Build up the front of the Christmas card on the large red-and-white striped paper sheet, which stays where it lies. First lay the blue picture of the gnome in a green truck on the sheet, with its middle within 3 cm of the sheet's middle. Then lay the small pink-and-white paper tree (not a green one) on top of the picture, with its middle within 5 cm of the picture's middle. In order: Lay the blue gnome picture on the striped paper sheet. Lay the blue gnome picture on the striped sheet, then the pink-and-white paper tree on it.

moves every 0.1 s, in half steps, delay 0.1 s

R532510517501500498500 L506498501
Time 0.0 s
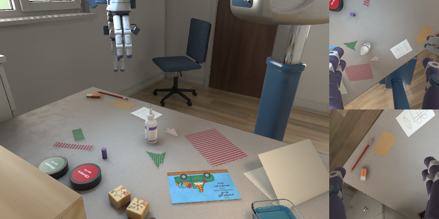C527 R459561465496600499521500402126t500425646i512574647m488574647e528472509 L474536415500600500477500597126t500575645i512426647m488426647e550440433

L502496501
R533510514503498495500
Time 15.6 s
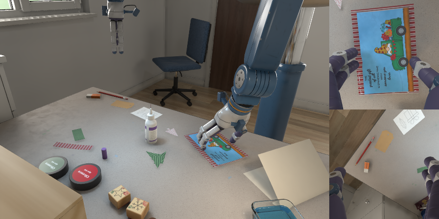C527 R460545465497600498521499402126t500425646i512574647m488574647e529454509 L545598389483593533595506530086t500552645i512449647m488449646e575465380

L507464499
L508468497
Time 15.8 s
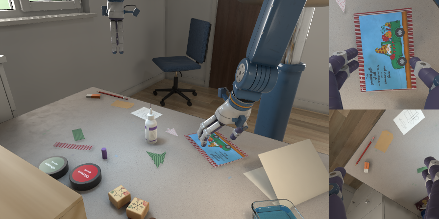C527 R460545465497600498521499402126t500425646i512574647m488574647e529454509 L545595390483593533595507530086t500552645i512449647m488449646e578462379

L508480497
hold
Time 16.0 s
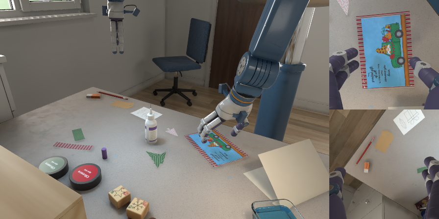C527 R460545465497600498521499402126t500425646i512574647m488574647e529454509 L545592390483593533595507530086t500552645i512449647m488449646e582459377

hold
L487500509493520497500t500493499i500506500m500506500
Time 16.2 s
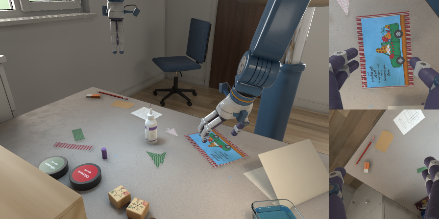C527 R460545465497600498521499402126t500425646i512574647m488574647e529454509 L545592390483593533595507530086t500552645i512449647m488449646e582459377

L468502520487540496500t500487493i500512494m500513493
L457502530485552495500t500488491i500512492m500512491
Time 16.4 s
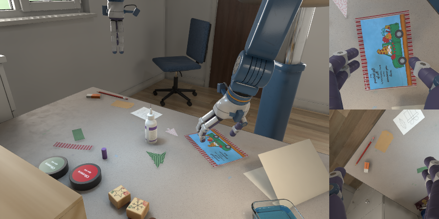C527 R461545464497600499521499402126t500425646i512574647m488574647e529454509 L543592391487594532598506521079t500548645i512452647m488452646e579459378

R532516522 L456502532482554496500t500493492i500513485m500513485
L456504532481556498500t500496493i500504493m500504493
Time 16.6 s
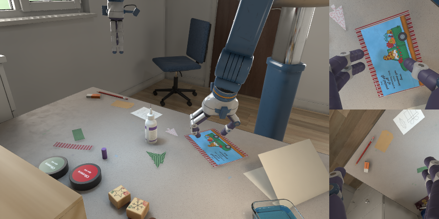C527 R460545465497600498521499402126t500425646i512574647m488574647e529454509 L538593394495596528600505501060t500539638i512462640m488462639e569459384

L457504530482556500500t500497496i500504493m500504494
L457504530483556503500
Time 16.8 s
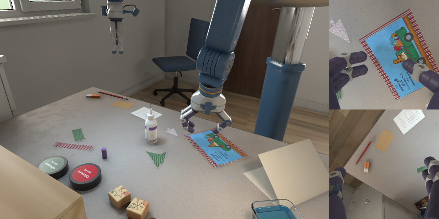C527 R460545465497600498521499402126t500425646i512574647m488574647e529454509 L533594397501597522598504481054t500537635i512466634m488466633e561458392

L457504530483556503500t500499499
L457506530484554506500t500498498
